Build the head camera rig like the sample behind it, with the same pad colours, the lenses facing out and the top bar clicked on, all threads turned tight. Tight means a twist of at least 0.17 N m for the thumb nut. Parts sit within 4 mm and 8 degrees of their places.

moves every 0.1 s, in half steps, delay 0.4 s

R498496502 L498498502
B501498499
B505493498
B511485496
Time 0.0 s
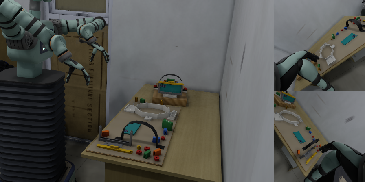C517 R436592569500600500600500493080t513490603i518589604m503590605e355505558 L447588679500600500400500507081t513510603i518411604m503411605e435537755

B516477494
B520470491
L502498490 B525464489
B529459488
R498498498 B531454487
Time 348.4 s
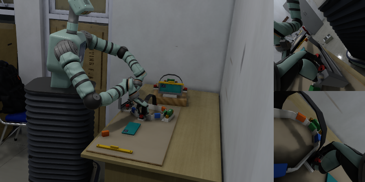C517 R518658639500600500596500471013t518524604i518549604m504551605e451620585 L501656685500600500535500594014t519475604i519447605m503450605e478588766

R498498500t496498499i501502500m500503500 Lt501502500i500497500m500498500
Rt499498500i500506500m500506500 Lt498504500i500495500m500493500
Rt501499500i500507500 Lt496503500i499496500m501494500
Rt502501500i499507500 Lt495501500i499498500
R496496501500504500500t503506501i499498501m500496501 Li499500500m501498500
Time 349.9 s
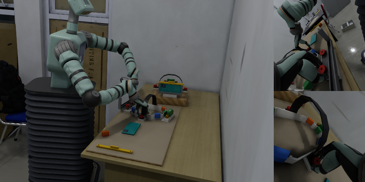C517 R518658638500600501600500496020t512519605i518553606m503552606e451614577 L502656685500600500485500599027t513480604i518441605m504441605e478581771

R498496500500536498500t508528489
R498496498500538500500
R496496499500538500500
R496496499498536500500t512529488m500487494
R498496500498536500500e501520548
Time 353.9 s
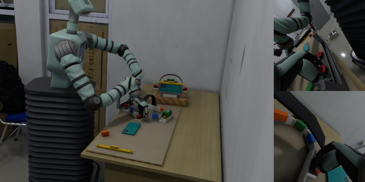C517 R518658638500600500574500433019t515528603i518559606m503559605e450628599 L501656685500600499519501598016t513477604i518447605m503450604e478584768

Rt493476500 Lt502481494i499508497m501502500
hold
Rt494476500
hold
Rt494476500
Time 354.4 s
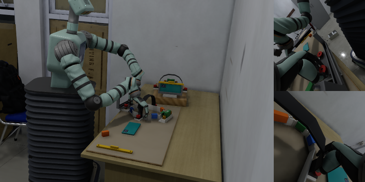C517 R518658637500600500574500433023t512523604i518559606m503559605e450628599 L501656685500600500519501598016t513478604i519448605m503450604e478584768

Rt497483501i500497500m500498500
R495500505t500496501m500497500
R496500503t500498501
R500496498t501496501m501500500
R505492495t501503499i500495498m500497499
R507490493t500499501i500500499m500500501
R505486493i500501500m499500500
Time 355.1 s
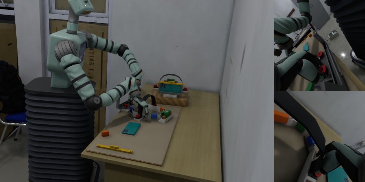C517 R518658637500600500574500433023t512522604i518557606m503558605e450627599 L501656685500600500519500598017t513478604i519448604m504450604e478584768

R501480494t498498501m500501500 Lt502485496
R497476494 Lt502487496i498509497
R495484495 Lt502489497i498508498m500503499
hold
Lt502487496i500509497
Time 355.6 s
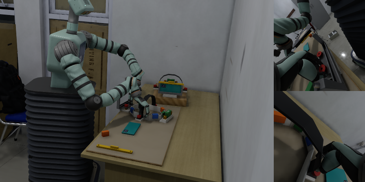C517 R520657636500600500574500433020t514523604i518554604m504556605e451627598 L501655684500600499519501598016t513476604i519446605m504448605e478585768

Lt502485495i500511496m500504498
Rt500498500i500502500m500502500 Lt502483495i500512496m500505498
R488496504500490500500i500503500m500503500 Lt502486496i499510497m500504499
R477496506500478500500 Lt502490497i499508497m500503499
R473498506500474500500e494488458
R475502506500474500500 Lt502489497i499509497
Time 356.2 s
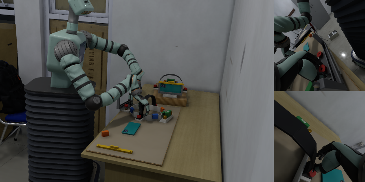C517 R520654635500600500574501433022t512522605i518556605m504557605e451627598 L501656684500600499519501598017t513476604i518445605m504448605e478585768

R482506505500484500500 Lt502489497i499508498
R492510501500494500500 Lt502488497i499509498
R498516500 Lt502486496i499510497
R500518500 Lt502484495i499512496m500504498
R498510500
